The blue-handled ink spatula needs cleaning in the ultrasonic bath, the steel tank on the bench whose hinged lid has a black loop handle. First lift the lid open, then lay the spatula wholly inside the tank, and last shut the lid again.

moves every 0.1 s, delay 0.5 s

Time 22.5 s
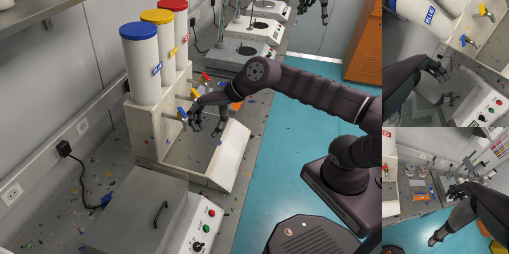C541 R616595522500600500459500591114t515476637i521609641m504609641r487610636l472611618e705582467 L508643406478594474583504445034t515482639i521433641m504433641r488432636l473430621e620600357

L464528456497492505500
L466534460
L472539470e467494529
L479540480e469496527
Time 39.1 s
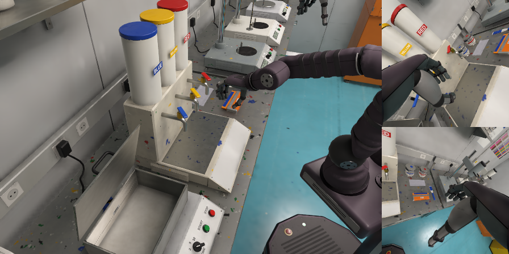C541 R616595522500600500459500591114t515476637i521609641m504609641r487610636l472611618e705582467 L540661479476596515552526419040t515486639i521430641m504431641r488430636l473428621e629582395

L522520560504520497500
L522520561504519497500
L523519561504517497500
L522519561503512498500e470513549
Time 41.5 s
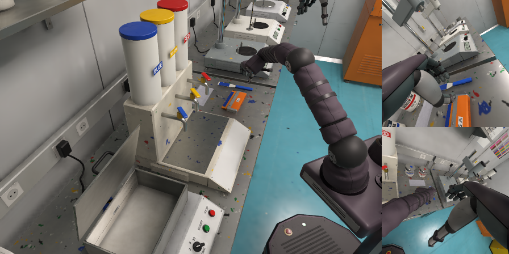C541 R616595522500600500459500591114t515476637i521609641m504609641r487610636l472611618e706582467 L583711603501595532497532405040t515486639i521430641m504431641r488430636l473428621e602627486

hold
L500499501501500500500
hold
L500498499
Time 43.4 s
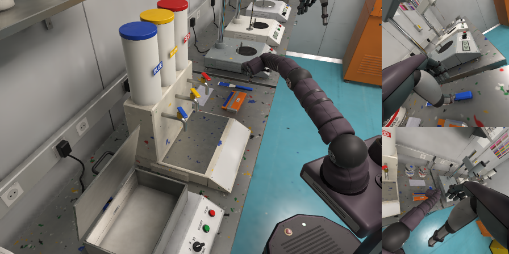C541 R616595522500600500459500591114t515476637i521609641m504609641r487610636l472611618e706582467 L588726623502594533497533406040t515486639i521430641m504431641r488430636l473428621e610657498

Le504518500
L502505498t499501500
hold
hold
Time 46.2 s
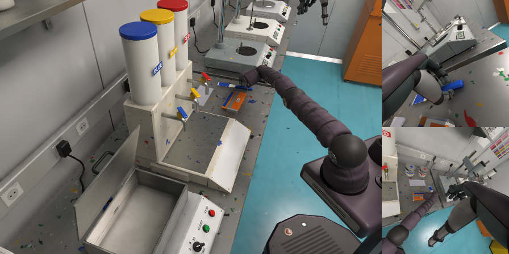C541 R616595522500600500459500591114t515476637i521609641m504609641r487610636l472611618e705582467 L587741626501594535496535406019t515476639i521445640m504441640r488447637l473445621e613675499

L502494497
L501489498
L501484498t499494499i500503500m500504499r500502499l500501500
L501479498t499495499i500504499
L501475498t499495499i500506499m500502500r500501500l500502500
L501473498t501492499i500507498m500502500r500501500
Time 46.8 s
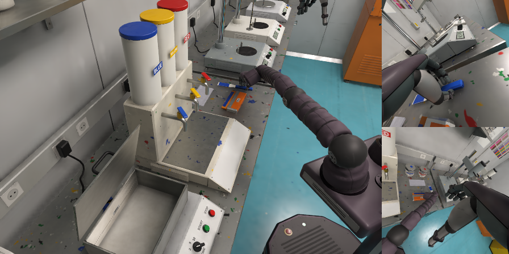C541 R616595522500600500459500591114t515476637i521609641m504609641r487610636l472611618e705582467 L588741626501594534496534406018t515476639i521445640m504441641r488448636l473445621e612674499

L501475498t501491498
L501482498t501490498i499509497m500503499r500502500l500502500
Lt502489497i499511496m500503499r500502500l500502500
Lt501493498m500503499r500502500l500503500
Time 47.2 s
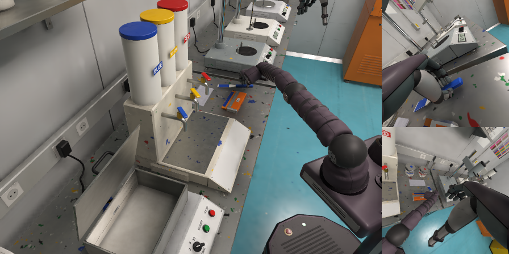C541 R616595522500600500459500591114t515476637i521609641m504609641r487610636l472611618e706582467 L588734625501594534496534406013t515472639i521445641m504445640r488449636l473447621e612667499

Lt501493498i500505498m500503499r500502500
Lt499502503i500501502m500502502r500502500l500502500
Lm500502502
Lt500500502i500502501m500503501
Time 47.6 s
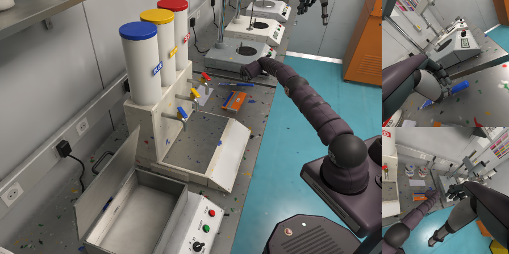C541 R616595522500600500459500591114t515476637i521609641m504609641r487610636l472611618e706582467 L588728625501594534496534406000t516464637i521453639m504448639r488451636l473449621e612661499

Lt500496499i500502499m500501499
Lt501491496i499492500m500492499r501492499l501494499
Li498492500m500492499r502492499l502490501
Li498491501m500490501r502489502l502486503
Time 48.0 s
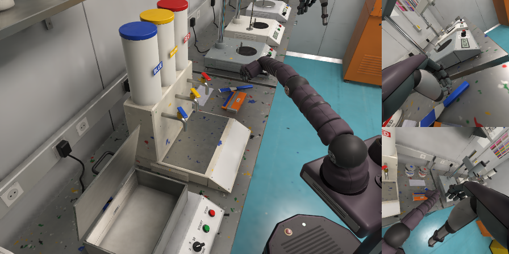C541 R616595522500600500459500591114t515476637i521609641m504609641r487610636l472611618e705582467 L588728625501594534496534406000t515465639i521453641m504450640r488453636l473451621e612661499

Li499489501m500488502r501487503l501486503
Li500489501m500488502r500487503l500486502
Li500488501m500488501r499488502l499485501
Li501487501m500488501r499488501l499485500
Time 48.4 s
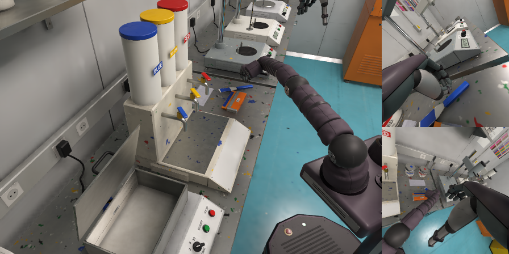C541 R616595522500600500459500591114t515476637i521609641m504609641r487610636l472611618e706582467 L588728625501594534496534406000t515459637i520447641m504446639r489448635l474446621e612661499

Li501487501m500488501r499488500l499485499
Li501487500m500488500r500489499l499485498
Li500488499m500488499r500488499l499485497
Li500488499m500488499r499488499l499489498
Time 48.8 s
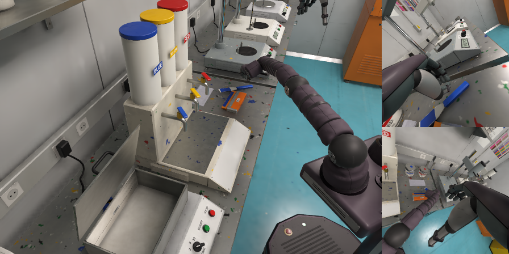C541 R616595522500600500459500591114t515476637i521609641m504609641r487610636l472611618e706582467 L588728625501594534496534406009t516456636i519433642m504431641r489432638l474427624e612661499

Li501488498m500488499r499488499l500492498
Li501490498m500491499r499489498
hold
L499500498499499500500i500497500
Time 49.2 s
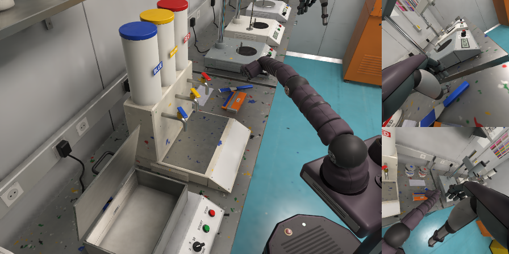C541 R616595522500600500459500591114t515476637i521609641m504609641r487610636l472611618e706582467 L588728625501594534496534406025t516456636i520417643m504416642r489417638l473407622e612661499

L494503495497495500500
L489508493494491499500
L485512491492487499500t501499499
L484516491491486499500
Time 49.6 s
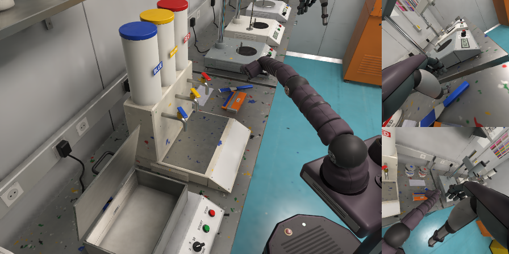C541 R616595522500600500459500591114t515476637i521609641m504609641r487610636l472611618e706582467 L588728625501594534496534406038t516456636i521403640m504403640r487403636l473399620e612661499

L487521493493488500500t501498499
L492525494495492500500
L497525496
L499520498
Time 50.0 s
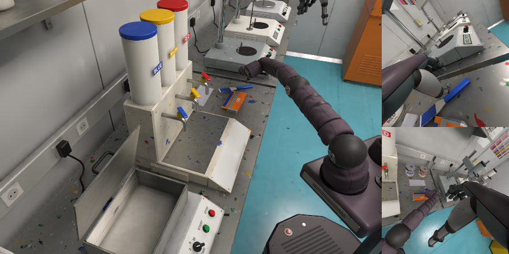C541 R616595522500600500459500591114t515476637i521609641m504609641r487610636l472611618e705582467 L584731623499596529504529404039t516456636i521402641m504403640r487402636l473399620e614664499

L500514498
L500508498
hold
L501501498
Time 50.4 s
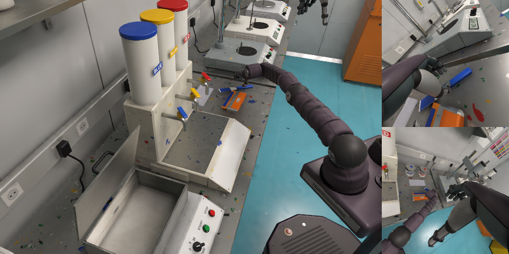C541 R616595523500600500459500591114t515476637i521609641m504609641r487610636l472611618e705582467 L580739622497598521515522404037t517454635i521402641m504403640r487402636l473399620e615675500

hold
hold
hold
Lt504481490i500514500m500513500
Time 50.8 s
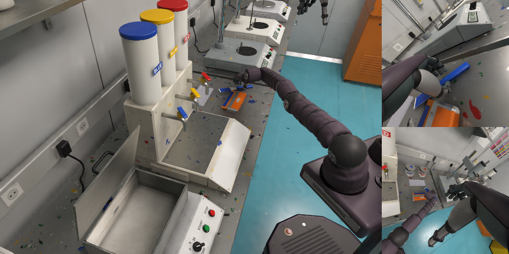C541 R616595522500600500459500591114t515476637i521609641m504609641r487610636l472611618e706582467 L580743621497598522516522404037t517454635i521402641m504403640r487402636l473399620e615682499

Lt506474484i501517500m500513501
Lt505477484i504511502m499508503
Lt505478482i505508503m498508504
Lt506476477i506508503m497508504
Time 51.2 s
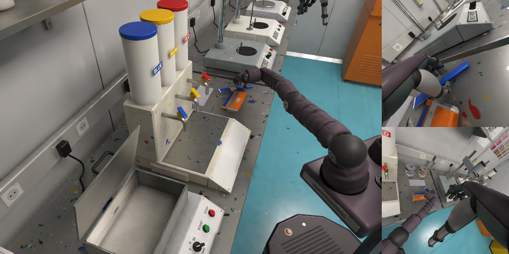C541 R616595522500600500459500591114t515476637i521609641m504609641r487610636l472611618e706582467 L580744621497598522516522404037t517454635i521402641m504403640r487402636l473399620e615682499

Lt506477474i505512502m497510502
Lt504486476m498507500
Lt500498494m499503500
Lt498502500
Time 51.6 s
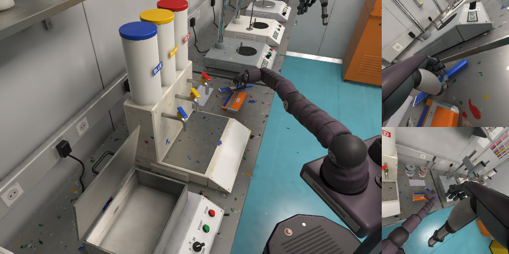C541 R616595522500600500459500591114t515476637i521609641m504609641r487610636l472611618e706582467 L580744622497598522516522404013t522435623i525406643m503408644r487402636l473399620e615682499

Lt494502501
Lt493502501m499503500
Lt493503502m499506500
Lt496504503m499507500
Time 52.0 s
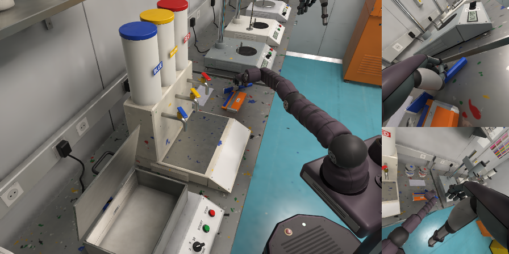C541 R616595522500600500459500591114t515476637i521609641m504609641r487610636l472611618e705582467 L580744622497598522516522404000t529417602i531412644m500420646r487402636l473399620e615682499

Lt498504504m499507500
Lt498504504m499506500
L502499497t498505504m499506500e500494501
L502497496t498504504m500507500
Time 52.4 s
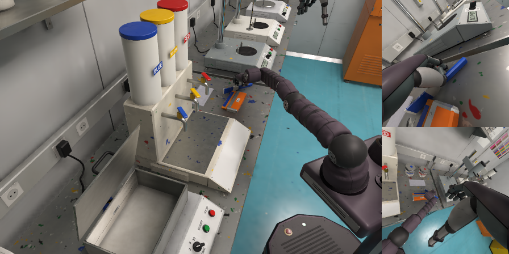C541 R616595522500600500459500591114t515476637i521609641m504609641r487610636l472611618e706582467 L580743622497598522516522404000t521421605i530418645m500422646r487402636l473399620e615682499

L501494495500500500500t498503504m500507500
L501490495m500507500
L501485495t500502502m500505499
L502481496t500501502
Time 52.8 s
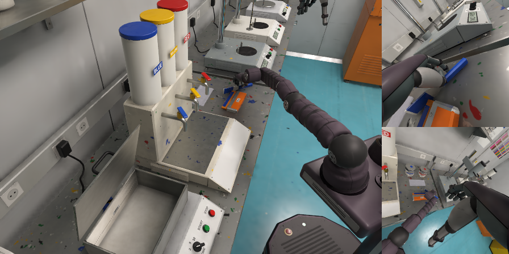C541 R616595522500600500459500591114t515476637i521609641m504609641r487610636l472611618e705582467 L580743622496597522515522404000t517428611i530418645m498429646r487402636l473399620e615682499

L502480495t503498499
L503480495t508491491
L502483496
L502486496
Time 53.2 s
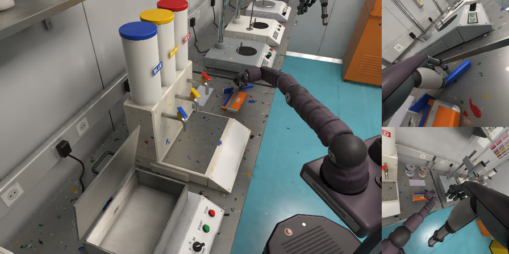C541 R616595523500600500459500591114t515476637i521609641m504609641r487610636l472611618e706582467 L580741621497597522515522404000t516429615i530418645m498436646r487402636l473399620e615671500

L501491497
L501493498
Lt496499498
Lt494500500
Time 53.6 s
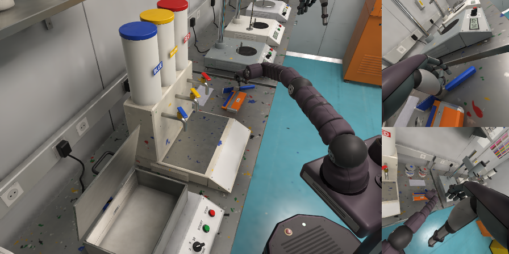C541 R616595522500600500459500591114t515476637i521609641m504609641r487610636l472611618e706582467 L581734620497597522516522404000t523422609i530418645m498437645r487402636l473399620e616662500

Lt494501501
Lt496503502
L501499499t495553530i491516495m506495495r500512500l500513500
L502499501500499500500t497572531i491514496m506494495r500505500l500505500
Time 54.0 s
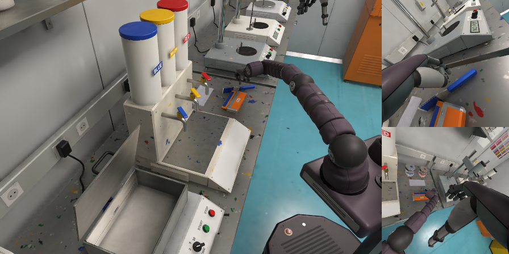C541 R616595522500600500459500591114t515476637i521609641m504609641r487610636l472611618e706582467 L581732619497597522515522404000t524421607i530417645m498437645r487402636l473399620e617659500

L504498503500497500500t498558522r500512500l500512500
L505497504501496500500t500528504r500512500l500512500
L506496505501495500500t500509500r500512500
L506496506501495501500t500502499r500512500l500512500
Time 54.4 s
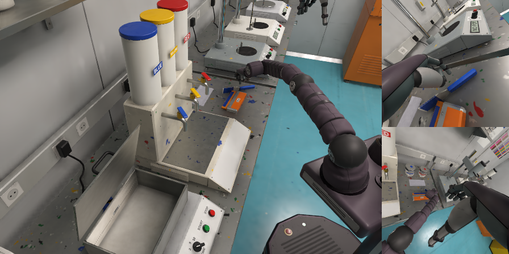C541 R616595522500600500459500591114t515476637i521609641m504609641r487610636l472611618e706582467 L581732619497597522515522404000t517432618i527422644m500437644r487405636l473403621e617659500

L507497506501495501500t500494500r500511500l500505500
L506496505501495501500t500495500i499504499m500502500r500508500l500507500
L506497504501495500500t501483498i499511497m500506498
L505497503t502471493i499516494m500509497
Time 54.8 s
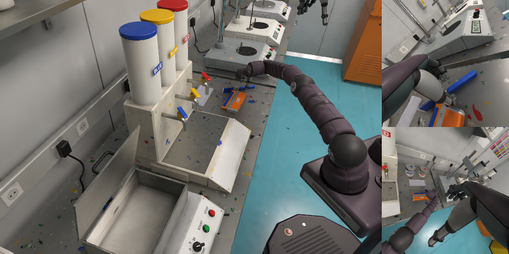C541 R616595522500600500459500591114t515476637i521609641m504609641r487610636l472611618e706582467 L582732621496597522519523405045t515491640i521432641m504432640r487420636l473419621e619661500

L504498502501498500500t499500500i500495501m500498501
Li501489503
L501498500500499500500
L501499499500499500500
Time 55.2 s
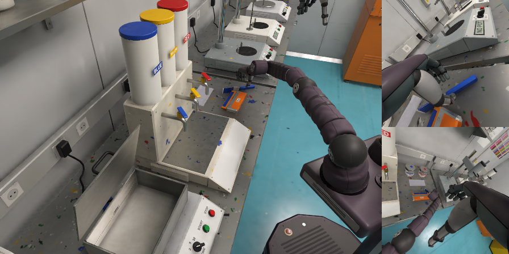C541 R616595523500600500459500591114t515476637i521609641m504609641r487610636l472611618e706582467 L584731623494597523525524406034t516484639i521436640m504434640r487431636l473427621e622665501

hold
hold
hold
hold
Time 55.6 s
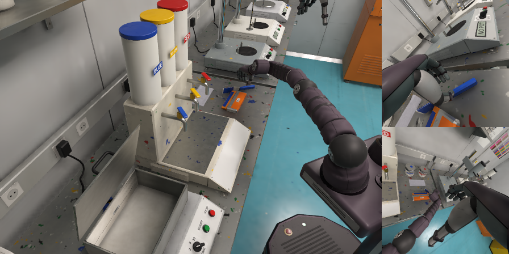C541 R616595522500600500459500591114t515476637i521609641m504609641r487610636l472611618e706582467 L585731624494597523527524407035t515483639i521432640m504432641r487431636l473428621e623667501

hold
hold
L500499498
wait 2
L500507497
